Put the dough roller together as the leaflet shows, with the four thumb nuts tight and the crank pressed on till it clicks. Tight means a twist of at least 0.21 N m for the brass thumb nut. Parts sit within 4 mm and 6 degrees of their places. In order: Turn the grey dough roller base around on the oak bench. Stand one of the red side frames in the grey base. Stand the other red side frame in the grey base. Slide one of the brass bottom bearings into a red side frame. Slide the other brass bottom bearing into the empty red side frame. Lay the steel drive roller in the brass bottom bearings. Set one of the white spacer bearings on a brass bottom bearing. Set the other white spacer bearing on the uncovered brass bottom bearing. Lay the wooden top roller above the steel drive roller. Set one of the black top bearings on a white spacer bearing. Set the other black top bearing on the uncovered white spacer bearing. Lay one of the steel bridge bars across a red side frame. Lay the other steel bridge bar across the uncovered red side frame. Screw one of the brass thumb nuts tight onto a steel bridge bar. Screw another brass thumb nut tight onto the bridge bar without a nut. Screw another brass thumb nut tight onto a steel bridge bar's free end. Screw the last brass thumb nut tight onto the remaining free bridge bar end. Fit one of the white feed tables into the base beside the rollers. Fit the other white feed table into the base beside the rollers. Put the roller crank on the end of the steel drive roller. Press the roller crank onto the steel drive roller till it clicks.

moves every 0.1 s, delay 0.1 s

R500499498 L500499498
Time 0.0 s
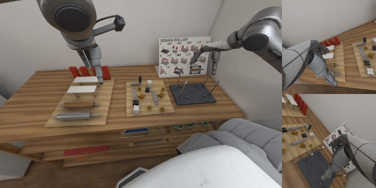C547 R576574362500600500449500586104t509490633i525612635m507613635r489613631e640564281 L457556326500600500551500414103t509510633i525388635m506387635r489387631e389510274 E470547

R500497498 L500497498
R500492498e500492501 L500492498e501494501
R499484499e500484501 L499485498e500486501
R499478498e500478501 L499478498e500479501
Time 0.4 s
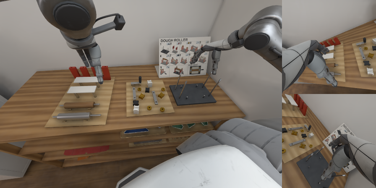C547 R576574362500600500449500586104t509490633i525612635m507613635r489613631e640564281 L457556326500600500551500414103t509510633i525388635m506387635r489387631e389509274 E470547

R499473498e500476502 L499474498e501476501
R500470498e500474503 L500471499e502475500
R500474499e500476502 L500474499e502478501
R500478499e500478501 L500478498e501480501
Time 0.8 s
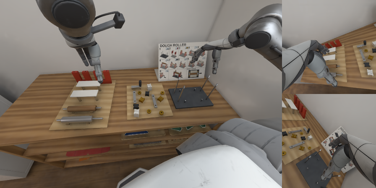C547 R576572362500600500449500586104t509490633i525612635m507613635r489613631e640565282 L457554326500600500551500414103t509510633i525388635m506387635r489387631e389510274 E470547

R499479499e500479501 L500479498e501480501
R499478498e500479501 L499478498e501480501
R499478498e500479501 L499478498e501480501
R500478498e500479500 L499479498e501480501
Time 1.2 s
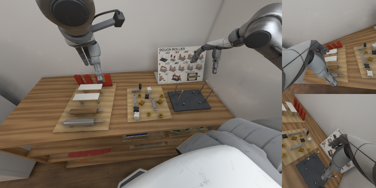C547 R576572362500600500449500586104t509490633i525612635m507613635r489613631e640564282 L457554326500600500551500414103t509510633i525388635m506387635r489387631e389510274 E470547

R500478498e500479501 L500479498e501480501
R500479498e500480501 L500480499e501481501
R499481498e500481501 L500482499e501482502
R499482498e500480500 L499482498e500482502
